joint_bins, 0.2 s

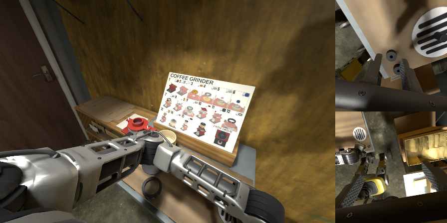R joints 169 48 -126 94 -40 115 -139, 301 -278 541, 0 0 -100, 0 -100 0, 110. L joints 60 5 -91 103 60 -93 148, 284 -61 53, 0 0 -100, 77 -63 0, 34. Torso joints 475. Base. Camera 117 45 549, 72 43 -54, 51 -86 0

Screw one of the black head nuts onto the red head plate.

128 128 128 128 128 128 128 255 124 128 124 122 123 134 125 80 128 128 128 128
